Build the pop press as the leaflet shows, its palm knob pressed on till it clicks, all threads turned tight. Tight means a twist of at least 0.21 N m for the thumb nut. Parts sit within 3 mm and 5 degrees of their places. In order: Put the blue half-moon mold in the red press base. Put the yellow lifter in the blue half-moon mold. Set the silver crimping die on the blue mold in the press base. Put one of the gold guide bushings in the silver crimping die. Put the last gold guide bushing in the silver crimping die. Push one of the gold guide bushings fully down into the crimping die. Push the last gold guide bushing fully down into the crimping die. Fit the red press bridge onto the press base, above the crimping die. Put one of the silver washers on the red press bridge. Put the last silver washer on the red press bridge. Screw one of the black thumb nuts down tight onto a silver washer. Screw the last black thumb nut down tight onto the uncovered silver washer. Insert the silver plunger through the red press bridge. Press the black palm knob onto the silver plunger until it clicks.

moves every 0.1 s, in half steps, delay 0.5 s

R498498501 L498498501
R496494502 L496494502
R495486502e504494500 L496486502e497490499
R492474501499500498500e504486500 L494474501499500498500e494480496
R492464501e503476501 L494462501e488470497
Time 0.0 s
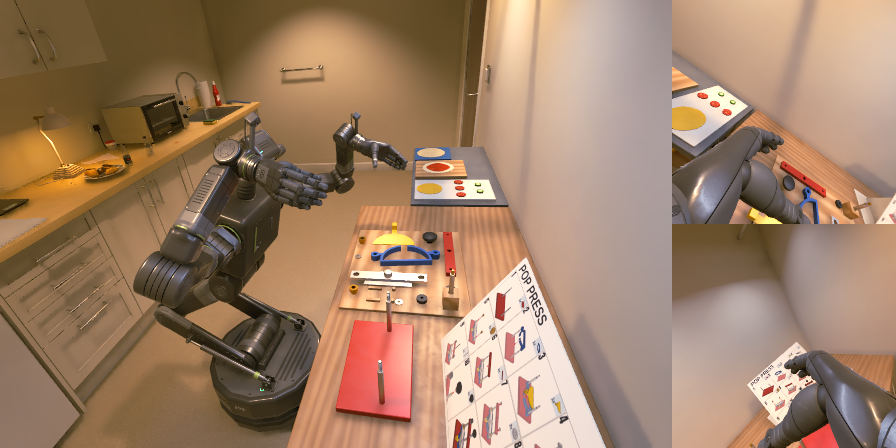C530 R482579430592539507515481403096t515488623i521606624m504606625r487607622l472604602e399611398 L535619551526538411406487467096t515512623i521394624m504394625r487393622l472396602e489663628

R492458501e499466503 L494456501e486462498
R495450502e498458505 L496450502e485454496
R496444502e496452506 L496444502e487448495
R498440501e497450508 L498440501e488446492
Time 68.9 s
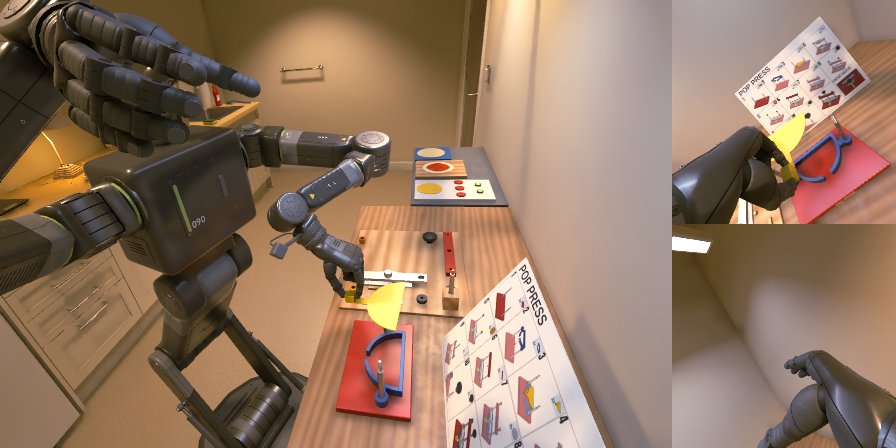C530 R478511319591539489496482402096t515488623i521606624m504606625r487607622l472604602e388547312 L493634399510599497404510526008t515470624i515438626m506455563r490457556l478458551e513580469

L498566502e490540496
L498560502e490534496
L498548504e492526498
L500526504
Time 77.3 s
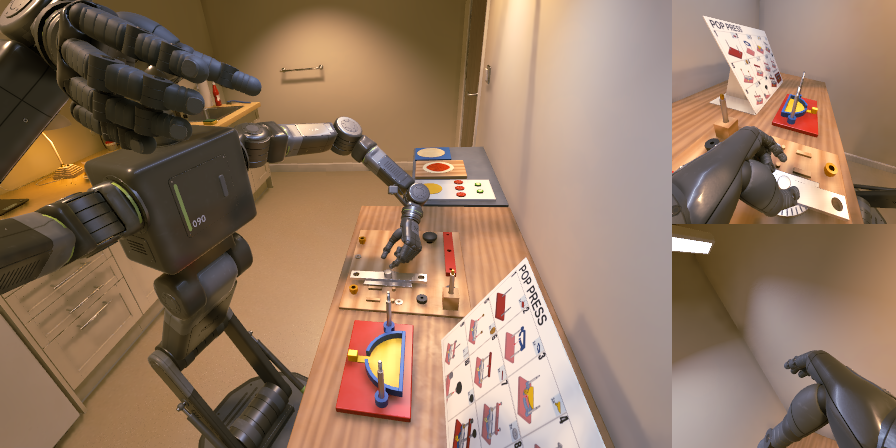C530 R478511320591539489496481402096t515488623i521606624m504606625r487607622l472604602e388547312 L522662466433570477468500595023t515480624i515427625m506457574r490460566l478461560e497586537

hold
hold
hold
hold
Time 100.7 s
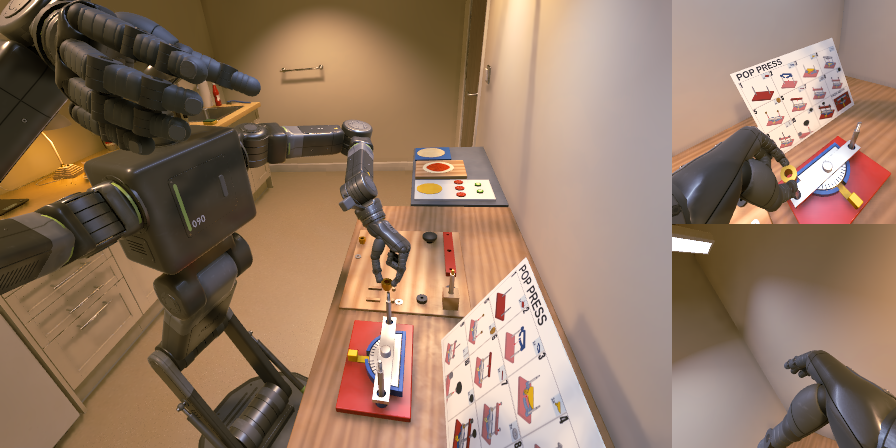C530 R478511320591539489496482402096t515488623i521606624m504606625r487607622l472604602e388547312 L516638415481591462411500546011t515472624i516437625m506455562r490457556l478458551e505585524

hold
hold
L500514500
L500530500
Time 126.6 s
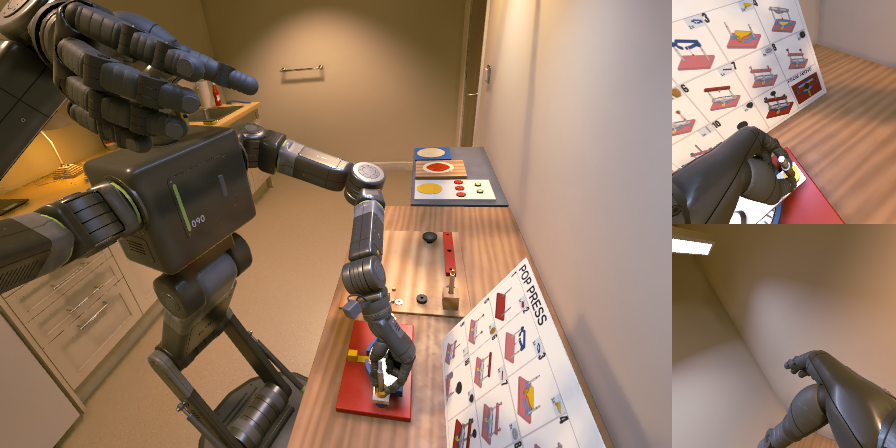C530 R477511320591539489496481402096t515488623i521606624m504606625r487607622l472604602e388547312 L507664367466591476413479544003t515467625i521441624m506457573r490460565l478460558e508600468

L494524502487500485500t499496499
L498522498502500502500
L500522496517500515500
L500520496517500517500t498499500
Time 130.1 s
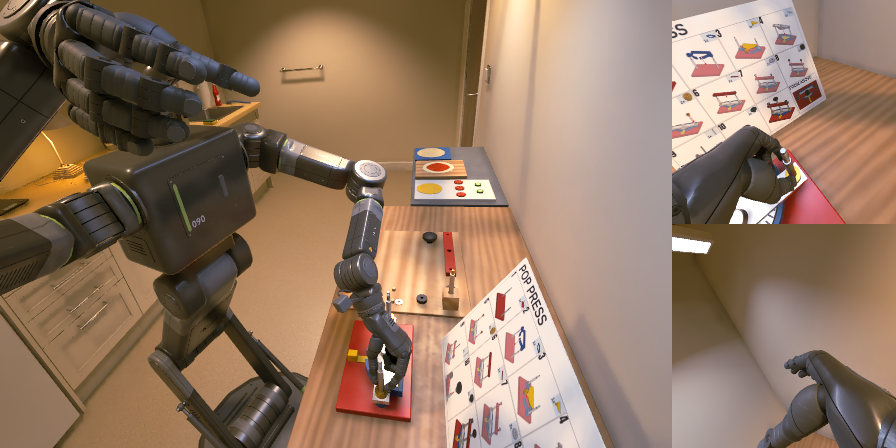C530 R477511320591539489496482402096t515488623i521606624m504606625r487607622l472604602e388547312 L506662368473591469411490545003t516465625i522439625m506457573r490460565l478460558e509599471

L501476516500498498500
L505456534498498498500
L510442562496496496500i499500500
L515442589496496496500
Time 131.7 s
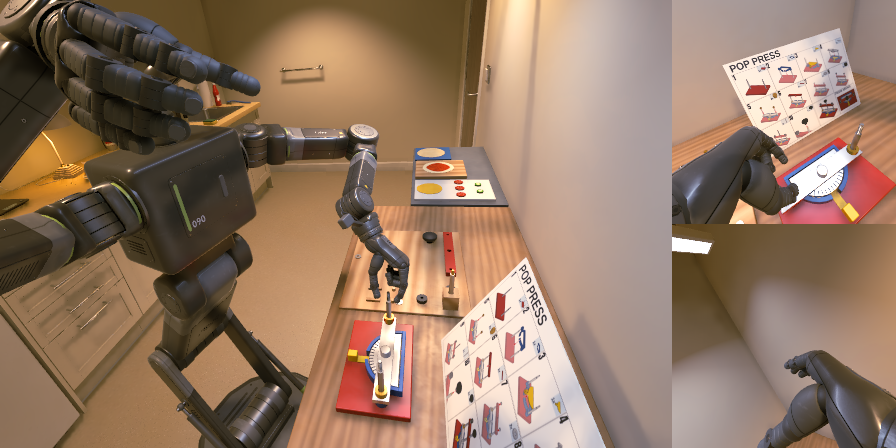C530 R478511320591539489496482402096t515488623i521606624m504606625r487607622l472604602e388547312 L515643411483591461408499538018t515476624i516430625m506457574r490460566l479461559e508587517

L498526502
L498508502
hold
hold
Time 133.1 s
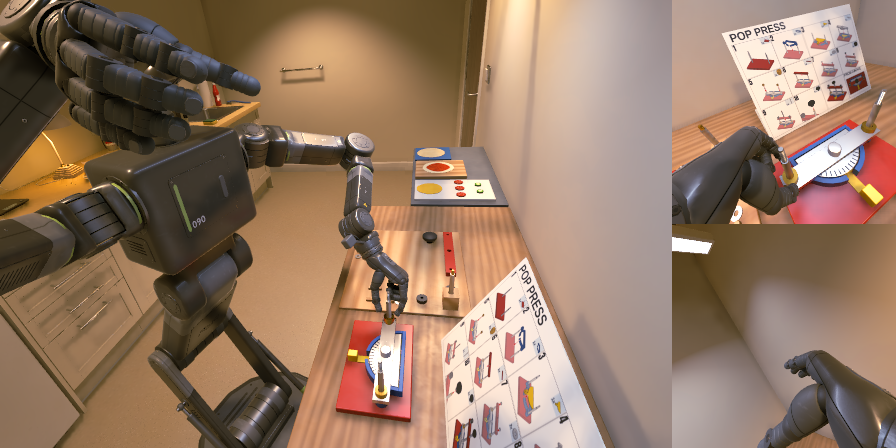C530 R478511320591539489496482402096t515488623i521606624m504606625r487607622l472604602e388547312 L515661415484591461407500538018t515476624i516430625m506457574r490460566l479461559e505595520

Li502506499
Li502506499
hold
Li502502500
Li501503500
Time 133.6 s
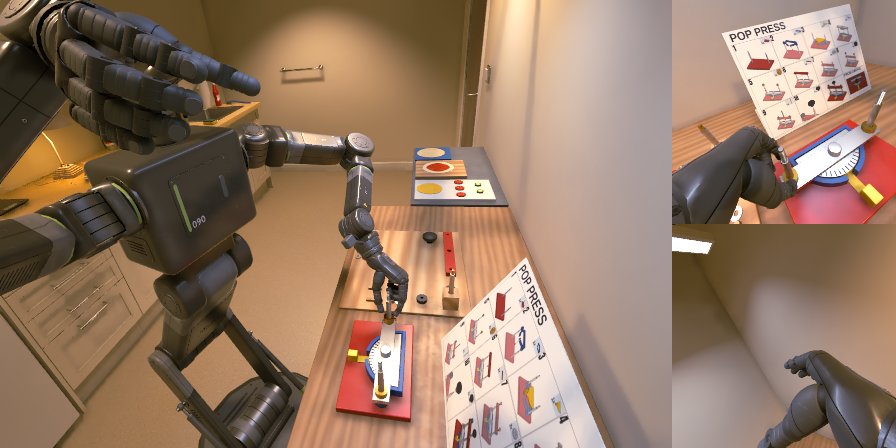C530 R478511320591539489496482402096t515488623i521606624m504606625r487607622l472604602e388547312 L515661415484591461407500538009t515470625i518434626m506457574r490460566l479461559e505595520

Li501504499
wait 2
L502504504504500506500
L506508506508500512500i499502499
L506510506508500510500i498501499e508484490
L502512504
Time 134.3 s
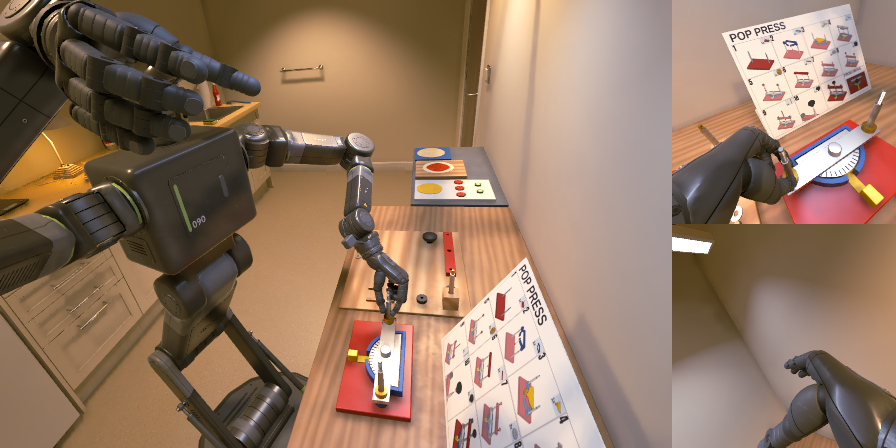C530 R478511320591539489496482402096t515488623i521606624m504606625r487607622l472604602e388547312 L516661415484591461407500538002t516465625i522441626m506457574r490460566l479461559e505595520

L498510500t500499499i499500500
L498512500i500499500
L496512500t499498499i501500501
L496516500
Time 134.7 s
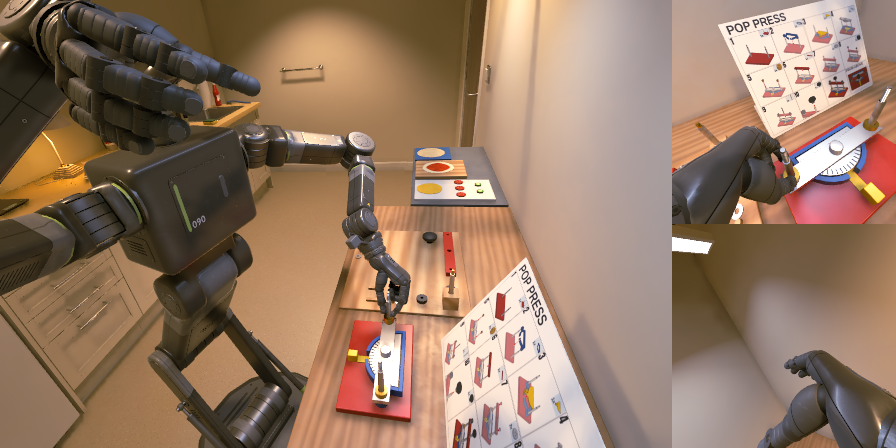C530 R478511320591539489496482402096t515488623i521606624m504606625r487607622l472604602e388547312 L516662416480591463407494538002t516466625i521441625m506457574r490460566l479461559e506594519

L496518500t498497500i501502500
L496520498502500504500t498497500i501501500
L498522498508500512500i501500500
L498522498511500516500t497496500
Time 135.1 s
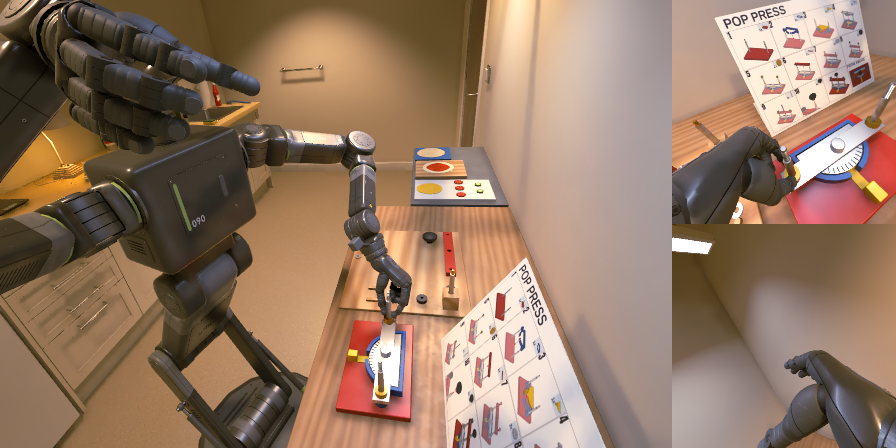C530 R477511320591539489496481402096t515488623i521606624m504606625r487607622l472604602e388547312 L516663416479591464408494538002t516466624i520441625m506457574r490460566l479461559e506593518

L496522500504500502500
L492522502493500484500
L490522502487500477500
L492522502491500482500i499497501
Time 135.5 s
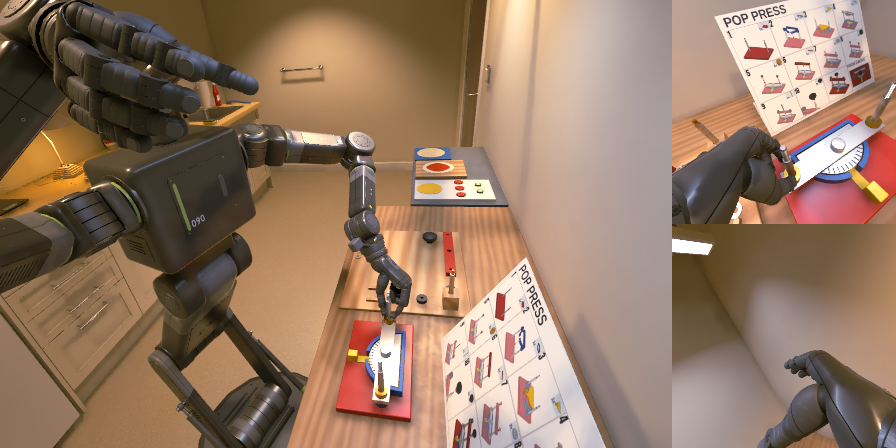C530 R477511320591539489496481402096t515488623i521606624m504606625r487607622l472604602e388547312 L516664416478591464408493537001t516465625i522442625m506457574r490460566l479461559e506594518

L498522498500500498500i499497501
L502522496510500512500i498499500e513490480
L502522496511500514500i498500500
Li499501500
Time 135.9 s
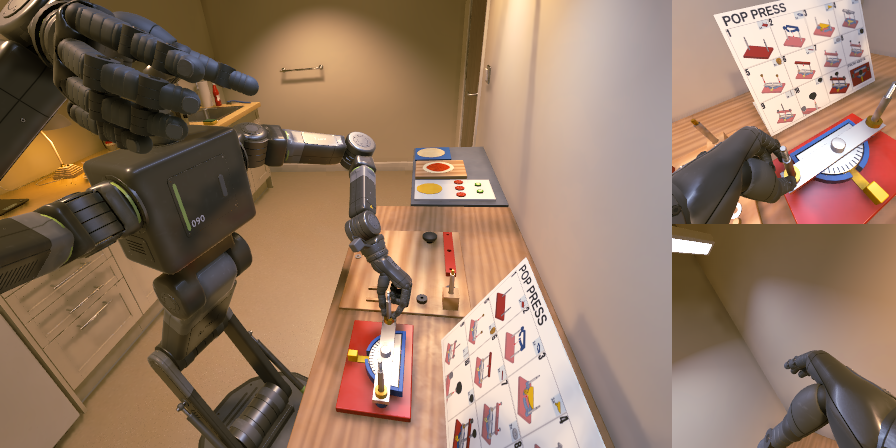C530 R477511320591539489496481402096t515488623i521606624m504606625r487607622l472604602e388547312 L516664416481591463407496537001t516465625i522442625m506457574r490460566l479461559e506594518

hold
hold
L498526502510500512500
L500530500515500521500
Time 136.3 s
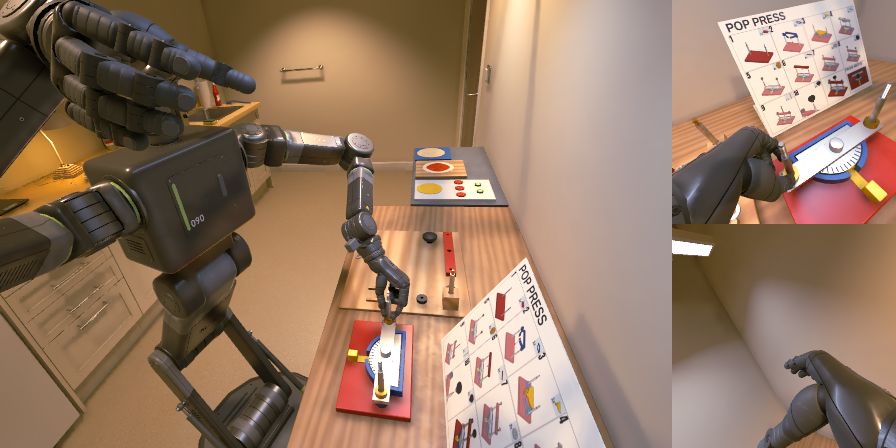C530 R477511321591539489496481402096t515488623i521606624m504606625r487607622l472604602e388547312 L516664415481590462408496538000t515463625i521440625m506457574r490460566l479461559e505595518

L500530500519498525500
L496530502515500519500
L492530506504500502500t500496499
L490530508491500482500t500495499
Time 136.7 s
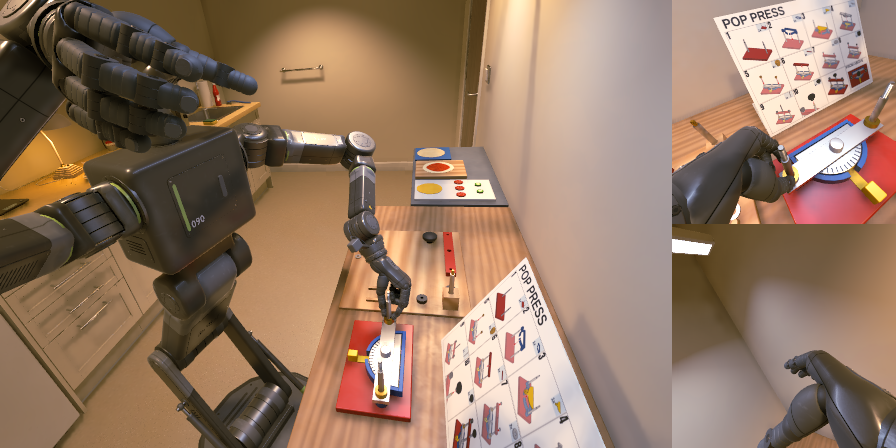C530 R477511320591539489496481402096t515488623i521606624m504606625r487607622l472604602e388547312 L516664415479591463408494538000t514464625i520441625m506457574r490460566l479461559e506594517

L488530510483500471500
L488528508483500469500
L492528506485500473500
L496528502491498482500t499499500e484532507
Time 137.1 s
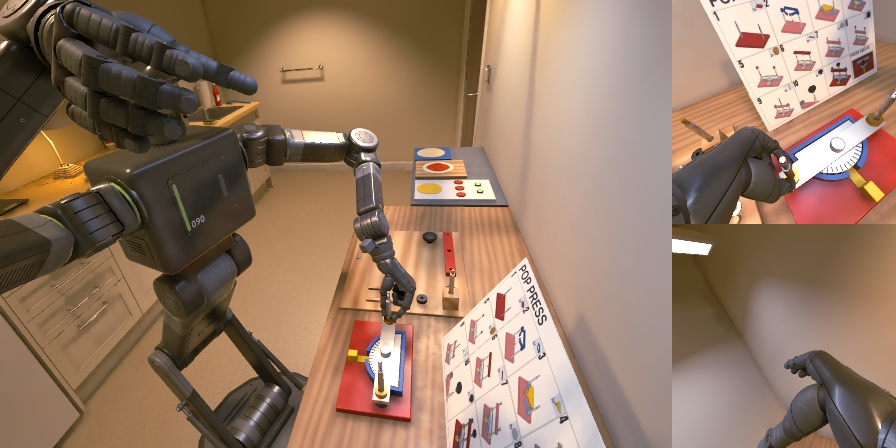C530 R477511320591539489496481402096t515488623i521606624m504606625r487607622l472604602e388547312 L517664415469590470409481537003t513467626i520443625m506457574r490460566l479461559e509590513

L502528500504498502500
L504526496515498519500i500501500
L504526496513500519500
L500526498508500510500
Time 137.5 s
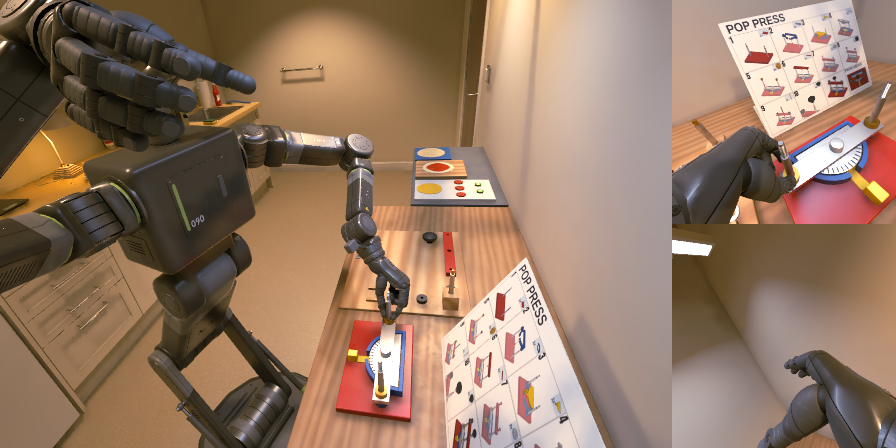C530 R476511321591539489496481402096t515488623i521606624m504606625r487607622l472604602e388547312 L516664415485590459408502538000t516464625i520441625m506457574r490460566l479461559e505596518

L496526502
hold
hold
L498528500513500515500
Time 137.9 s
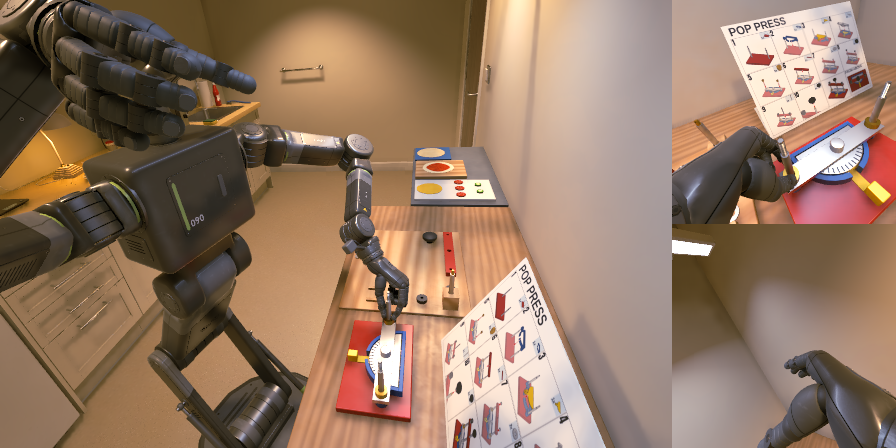C530 R477511321591539489496481402096t515488623i521606624m504606625r487607622l472604602e388547312 L516665415484590460407500538001t517465625i520441625m506457574r490460566l479461559e505596519

L498530500521500527500
L498530500523500529500
L496528502517500521500
L492530506504500502500
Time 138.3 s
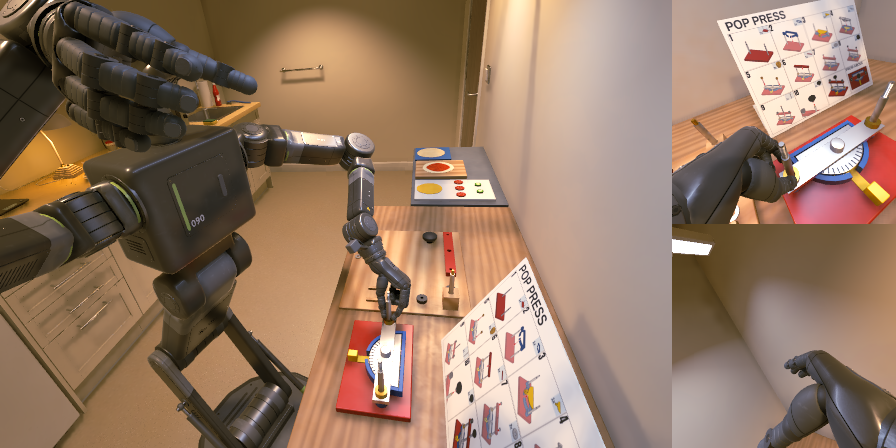C530 R477511320591539489496481402096t515488623i521606624m504606625r487607622l472604602e388547312 L516665415482590461408498538001t517466626i520442625m506457574r490460566l479461559e505595518

L488530508491500484500i500498501e487528514
L486528509483500471500
L486528507483500469500t499496499
L490528506485500473500
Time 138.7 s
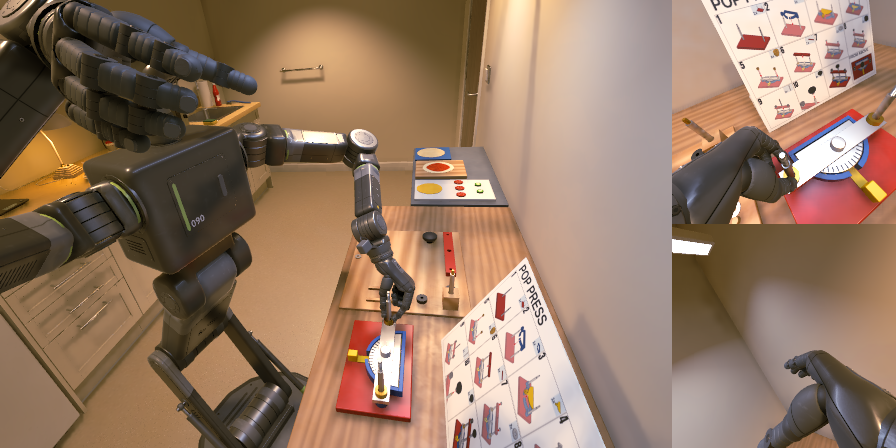C530 R477511320591539489496481402096t515488623i521606624m504606625r487607622l472604602e388547312 L517665415470590469409482537003t516468626i521443625m506457574r490460566l479461559e508591514

L496528502491498482500
L500528498504498502500
L504526496515498519500i500501500
L504526496515500519500i499500500
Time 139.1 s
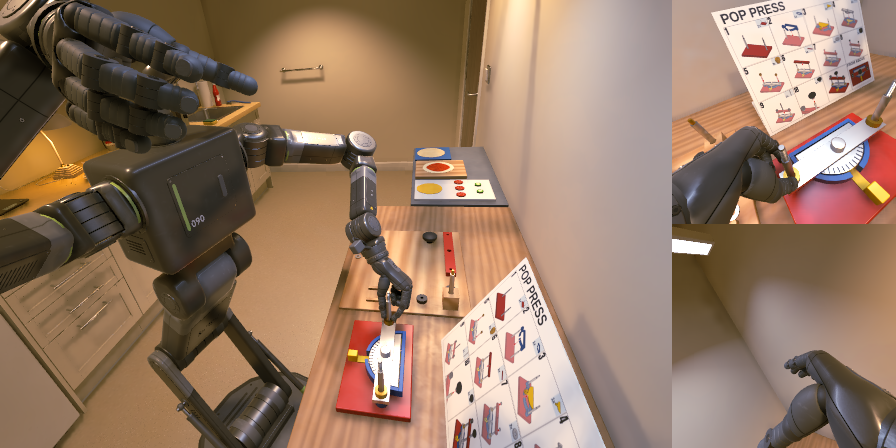C530 R477511320591539489496481402096t515488623i521606624m504606625r487607622l472604602e388547312 L517665415481590462408497538002t517467626i521442625m506457574r490460566l479461559e507593516

Lt498500500i500499500
hold
Lt498498500i500497501
hold
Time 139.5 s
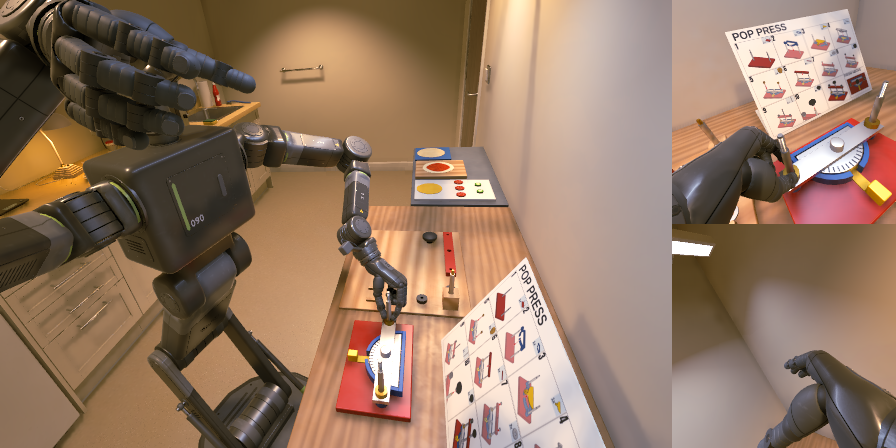C530 R476511321591539489496481402096t515488623i521606624m504606625r487607622l472604602e388547312 L516665416487590458407504538000t520463625i521440626m506457574r490460566l479461559e504598520

L498526500508498508500
L500526500517498523500t499499500e517482473
L500526502513500519500e515482475
L496528504502500498500
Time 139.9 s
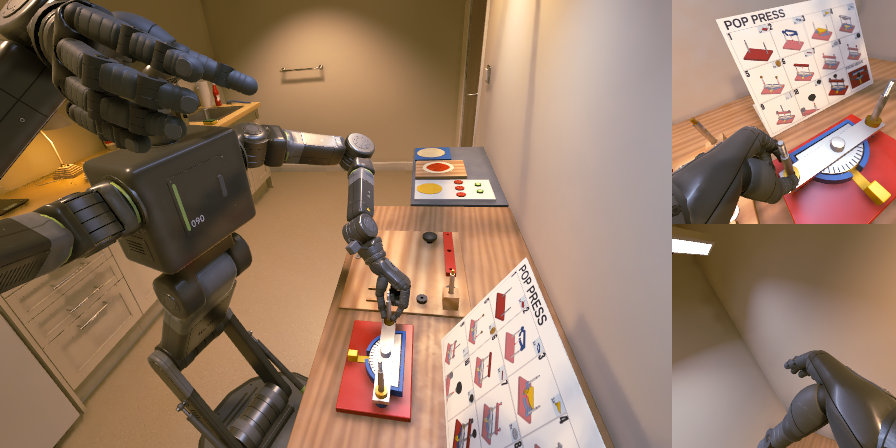C530 R477511320591539489496481402096t515488623i521606624m504606625r487607622l472604602e388547312 L516665415482590461408498538001t519466625i521442625m506457574r490460566l479461559e506595518

L490526506491500480500
L490526506487500475500
L494526504494500490500t499498500
L498526502508500508500
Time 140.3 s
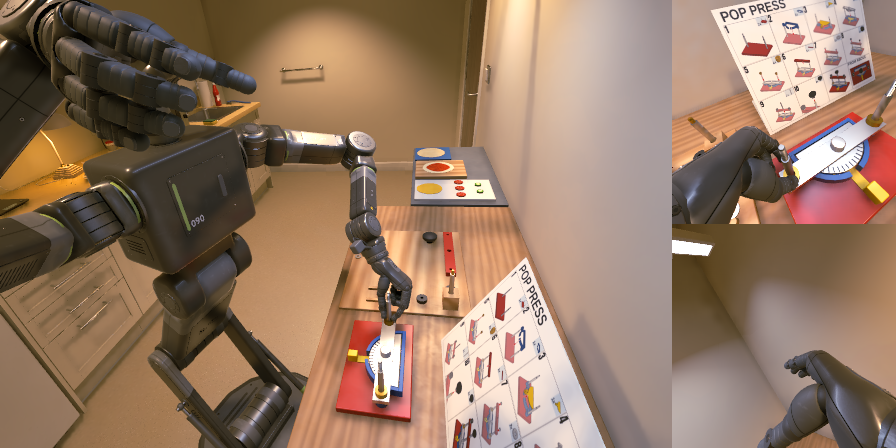C530 R477511321591539489496481402096t515488623i521606624m504606625r487607622l472604602e388547312 L517665415476591465408489537003t518467626i521442625m506457574r490460566l479461559e507593516

L502520500515498519500
L502510502
L500502506
L500496506
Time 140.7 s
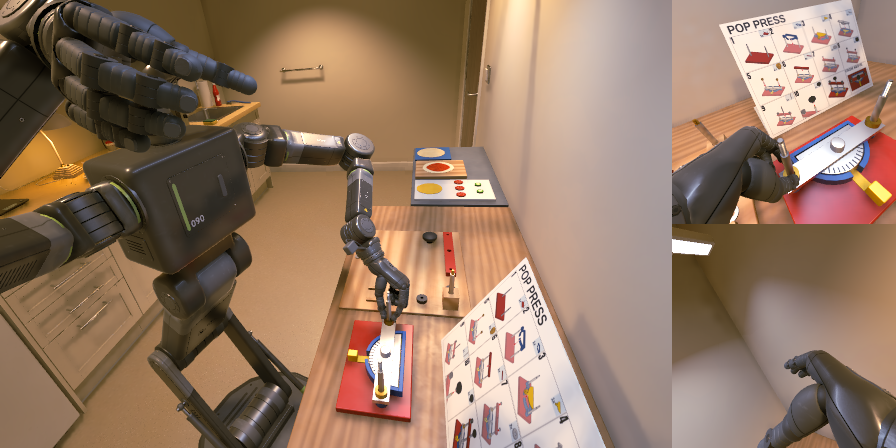C530 R477511321591539489496481402096t515488623i521606624m504606625r487607622l472604602e388547312 L516665416486590459408503538001t521465625i521441625m506457574r490460566l479461559e505595518

L500494506
Li500499500
Li500499500
hold
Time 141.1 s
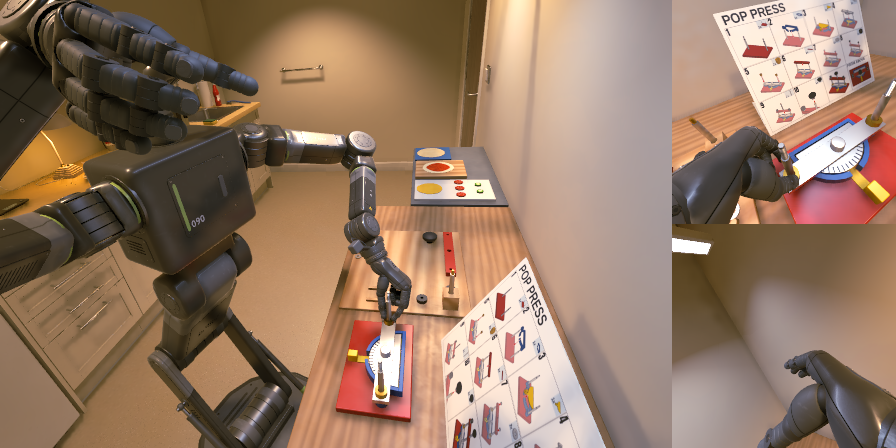C530 R477511320591539489496482402096t515488623i521606624m504606625r487607622l472604602e388547312 L516665415479591463408494538002t520466626i521441625m506457574r490460566l479461559e506593517

hold
L500496502t496504499i495498500
L500492502t497509499i495493500
L498482502t497510499i496491500
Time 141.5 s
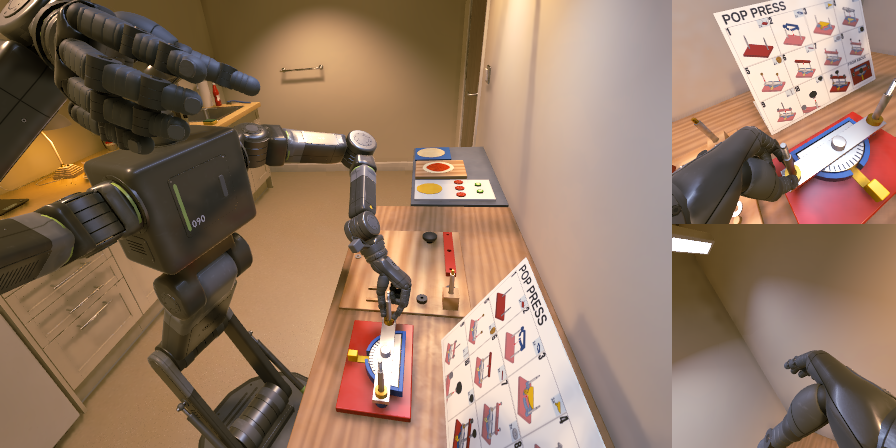C530 R478511320591539489496482402096t515488623i521606624m504606625r487607622l472604602e388547312 L516664416479591464407493537003t519466626i520440626m506457574r490460566l479461559e506593517

L498472500
L500476500
hold
L498498502
hold
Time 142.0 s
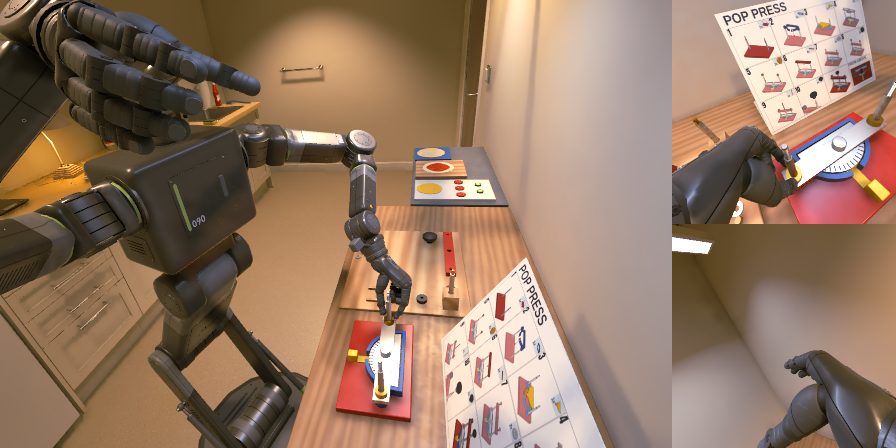C530 R478511320591539489496482402096t515488623i521606624m504606625r487607622l472604602e388547312 L517664416479591464407493537011t516471625i516435626m506457574r490460566l479461559e506592518

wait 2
L511488518t500501500e497484516
L527478537498498500500t500507500i499494500e491472536
L546476562496496500500t500507500i499493500e480466557
L555482578496496500500e469470567
L565488591496494500500e463470571
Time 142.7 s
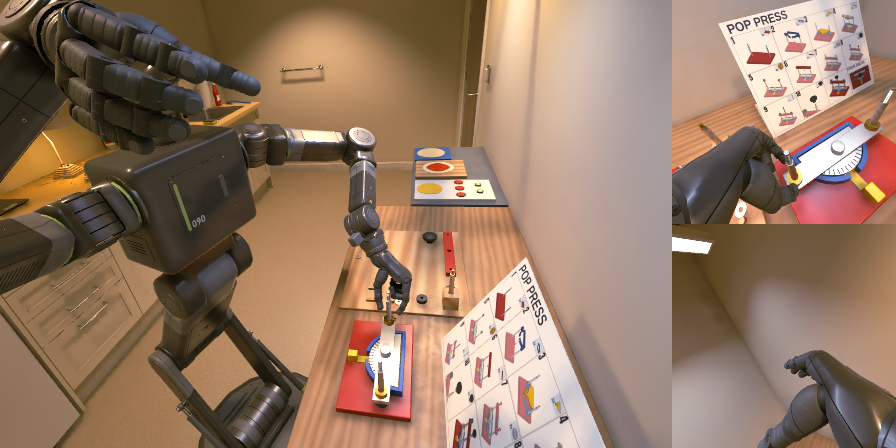C530 R478511320591539489496482402096t515488623i521606624m504606625r487607622l472604602e388547312 L517660416479591464407493537018t515476625i516430626m506457574r490460566l479461559e507591518

L568490595496494498500t500501500e461472565
L570496597496494498500e464470557
L568498595496494498500
L568498595496494498500
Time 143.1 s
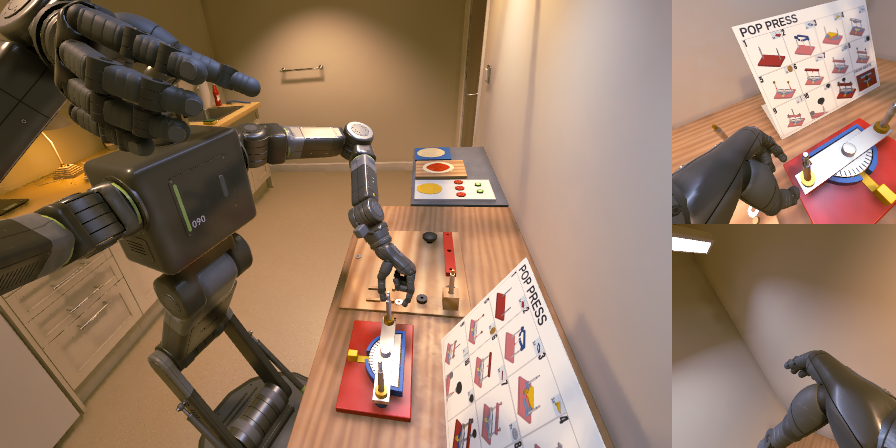C530 R478511320591539489496482402096t515488623i521606624m504606625r487607622l472604602e388547312 L521657422479591463407494536025t515481625i515425626m506457574r490460566l479461559e505586524

L566500593496494500500
L568502593496494500500
L570502595496494498500
L568504593496494498500
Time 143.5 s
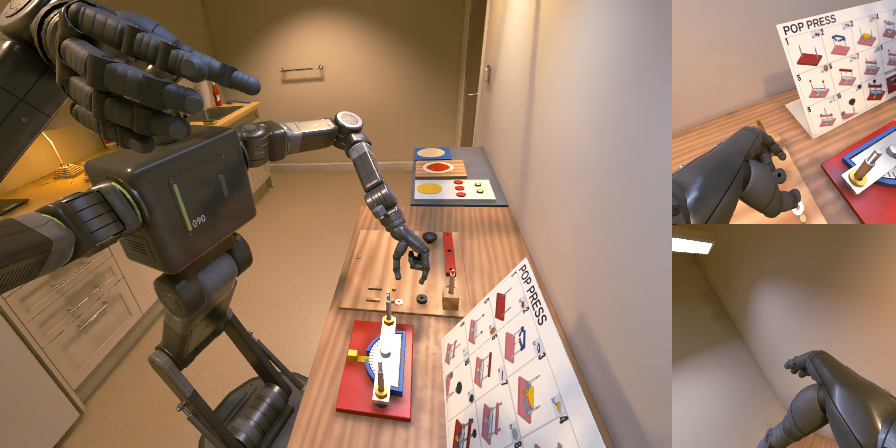C530 R478511320591539489496481402096t515488623i521606624m504606625r487607622l472604602e388547312 L534656440481590460406495533029t515483625i515423626m506457574r490460566l479461559e498581537

L568506595496494498500e486516511
L567510591496496498500
L564514593498496498500
L563516585496496498500
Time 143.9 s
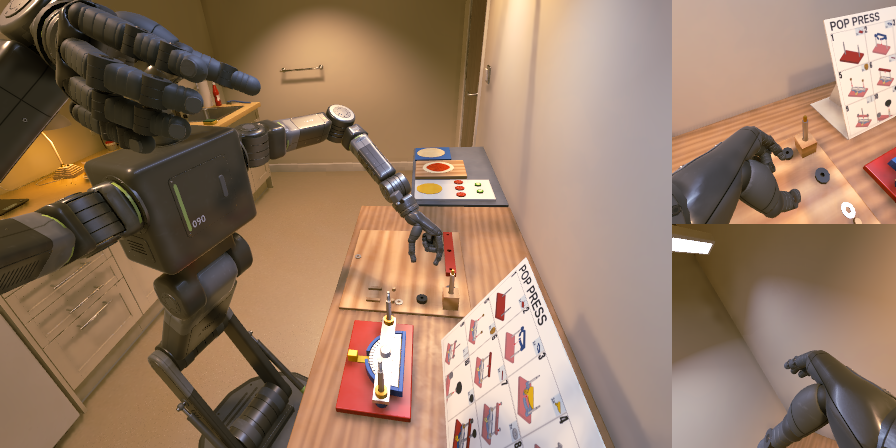C530 R478511320591539489496481402096t515488623i521606624m504606625r487607622l472604602e388547312 L548656459483589457404496529029t515483625i515423626m506457574r490460566l479461559e492577544

L555520574496496498500
L536530551498496498500
L521536529
L506526508
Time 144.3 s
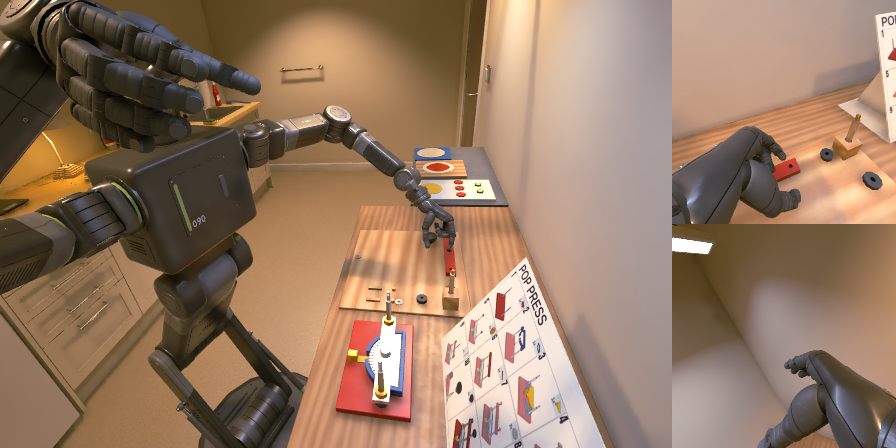C530 R478511320591539489496481402096t515488623i521606624m504606625r487607622l472604602e388547312 L562658477486587454403498525029t515483625i515423626m506457574r490460566l479461559e489579546

hold
hold
hold
hold
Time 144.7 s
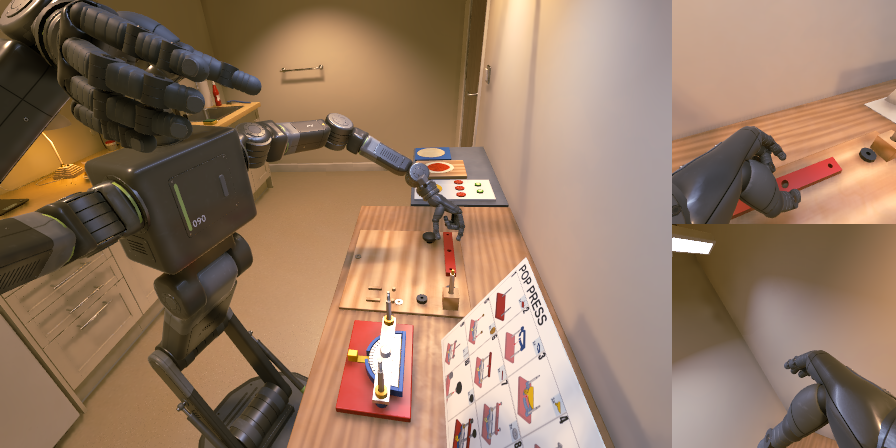C530 R478511320591539489496481402096t515488623i521606624m504606625r487607622l472604602e388547312 L574662492489586451403500522029t515483625i515423626m506457574r490460566l479461559e491585544

hold
hold
L498496498
hold
hold
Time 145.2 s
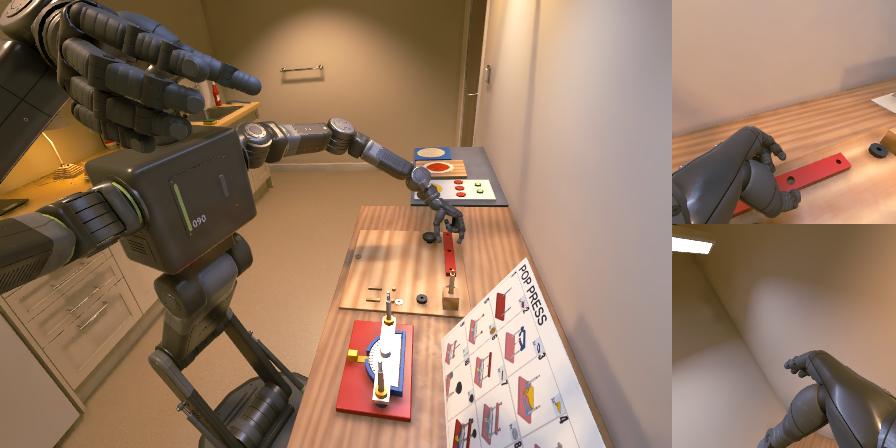C530 R478511320591539489496481402096t515488623i521606624m504606625r487607622l472604602e388547312 L574666494489587451402500522029t515483625i515423626m506457574r490460566l479461559e491587543

hold
L500522496
L500546494
L500554494e503548480
L500538498e494542488
L498522500e496528492
Le496508498
hold
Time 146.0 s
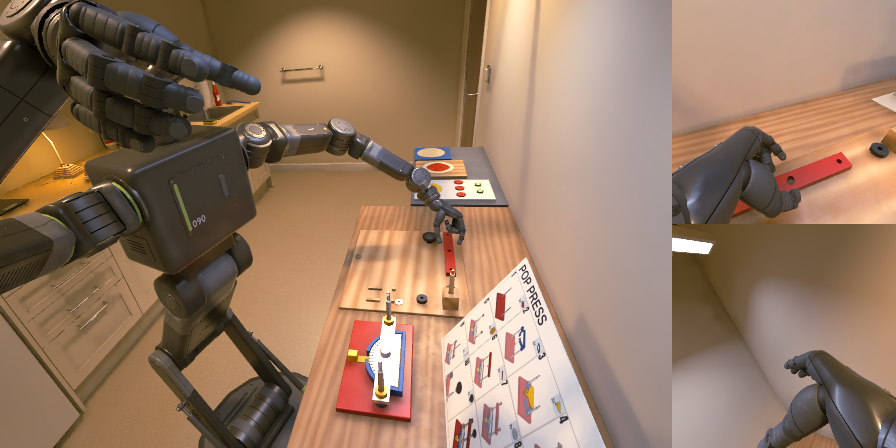C530 R478511320591539489496481402096t515488623i521606624m504606625r487607622l472604602e388547312 L575668493489587451402500522029t515483625i515423626m506457574r490460566l479461559e492588542

hold
hold
Lt500494500i500507500
hold
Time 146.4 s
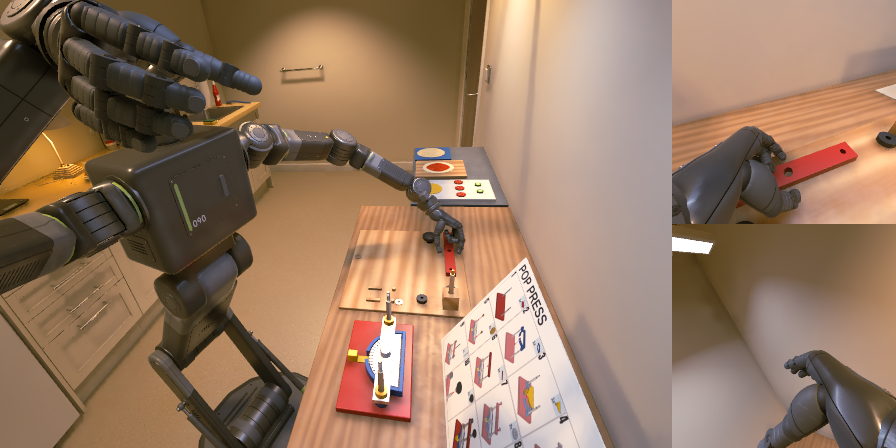C530 R478511320591539489496481402096t515488623i521606624m504606625r487607622l472604602e388547312 L575676493489587451402500522029t515483625i515423626m506457574r490460566l479461559e492596539

Lt500494500i500508500
Lt500495500i500508500
Lt500495500i500508500
Lt500495499i500506499
Lt500498500i500505499
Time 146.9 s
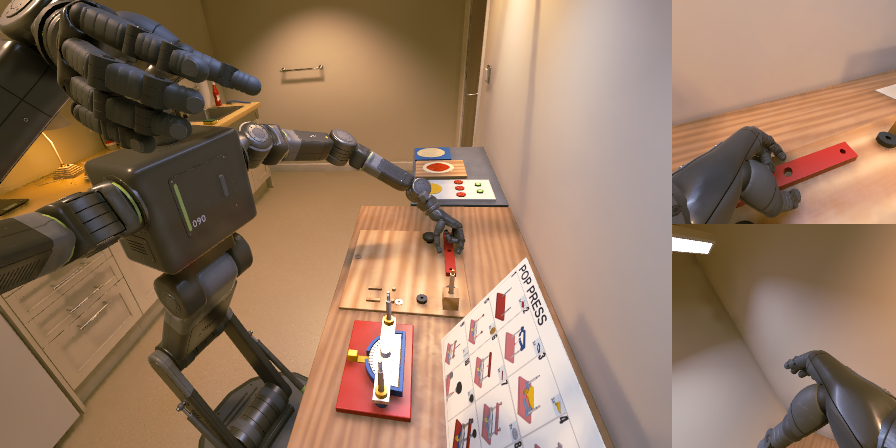C530 R478511320591539489496481402096t515488623i521606624m504606625r487607622l472604602e388547312 L575676493489587451402500522027t515482625i515424626m506457574r490460566l479461559e492596539

Lt501491498i502511497m500500499r500500499l500500499
Lt502484496i503518495m500500497r500500497l500500497
Lt502480494i503521493l501500497
Lm500500497r500500497
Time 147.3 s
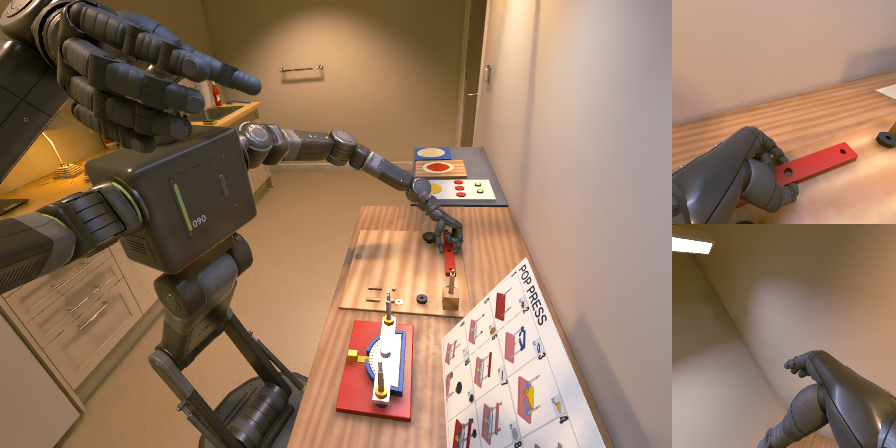C530 R478511320591539489496481402096t515488623i521606624m504606625r487607622l472604602e388547312 L575676493489587451402500522016t515475625i515433626m506457574r490460566l479461559e492596539

Lt501480494i503521493m500500497r500500497l501499498
Lt502480494m500500497l500500498
Lm500500497r500500497l500500498
Lm500500497l500500498
Lm500500497r500499497l500499498
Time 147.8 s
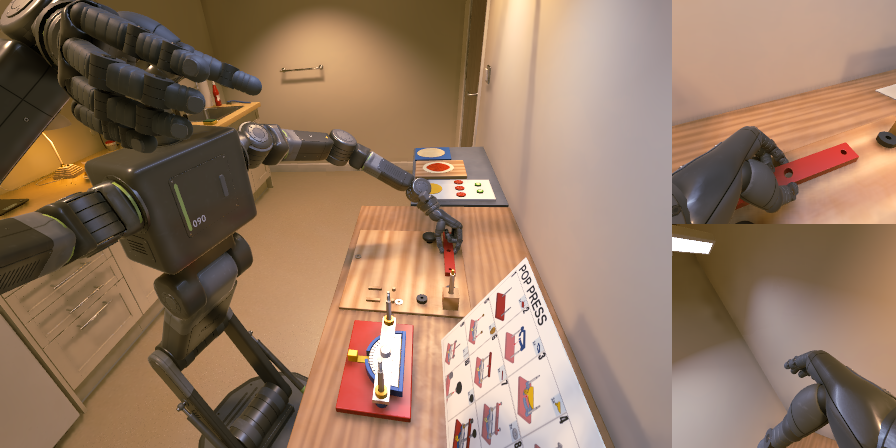C530 R478511320591539489496481402096t515488623i521606624m504606625r487607622l472604602e388547312 L575676493489587451402500522014t515474624i515435626m506457572r490460563l479461557e492596539

hold
Lm500500497l500499498
L498492500m500499498r499499499
L498486500
L500472500
L500456498m500499499r500499499l500499499
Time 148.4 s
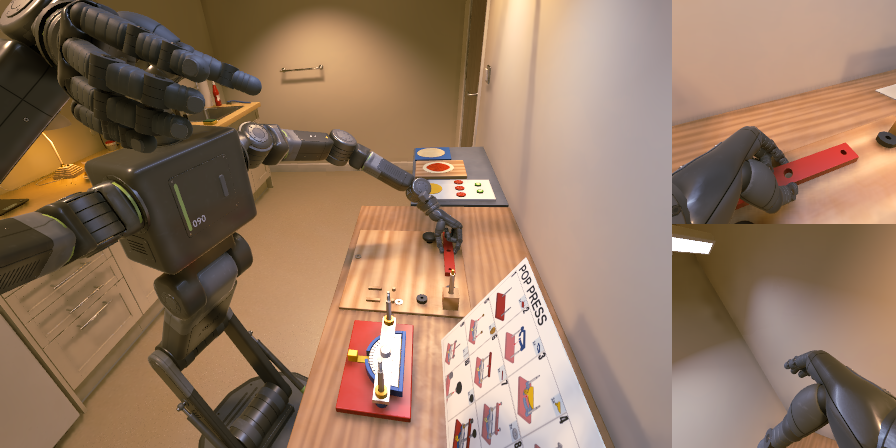C530 R478511320591539489496481402096t515488623i521606624m504606625r487607622l472604602e388547312 L575676493489587451402500522014t515475624i515435626m506457566r490460558l479460553e492596539

L498446498
L496446500
L498458500
L498476500
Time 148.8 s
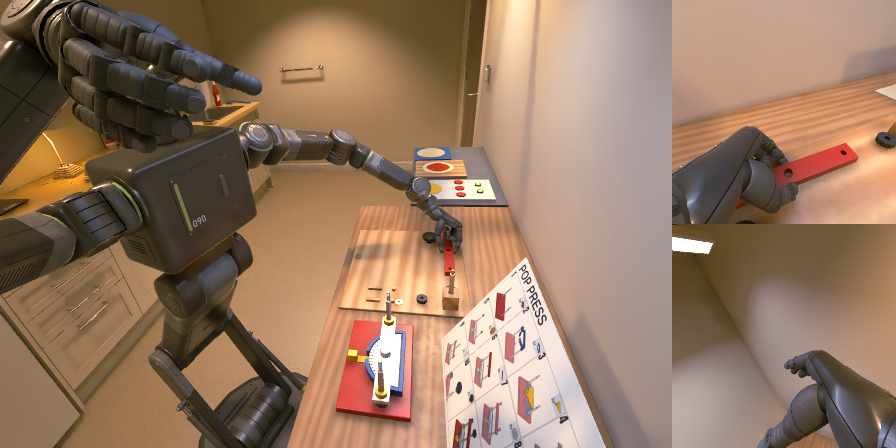C530 R478511320591539489496481402096t515488623i521606624m504606625r487607622l472604602e388547312 L575675493489587451402500522014t515474624i515435626m506456564r490459557l478459551e491596539

hold
hold
hold
L494470494
